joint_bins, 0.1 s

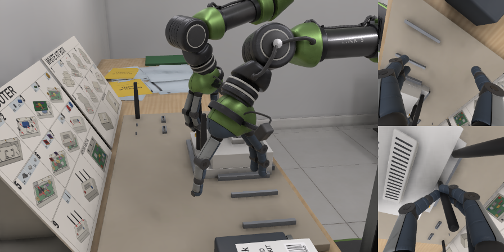R joints -26 28 50 -3 -110 -5, 525 -6 102, 11 6 -99, 85 51 12, 1, tips 0 -9 144, 12 4 145, -12 14 147. L joints 1 -2 90 -19 -52 -149, 511 258 108, 0 0 -100, 91 42 0, 122, tips 0 70 145, 12 -69 146, -12 -69 146. Torso joints 776. Base. Camera 643 804 435, -10 -92 -38, -99 11 -1

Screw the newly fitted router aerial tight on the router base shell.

128 128 128 128 128 128 0 128 128 128 128 128 128 128 128 128 128 128 128 128 128 128 247 128 128 128 128 128 128 128 128 128 128 128 128 128
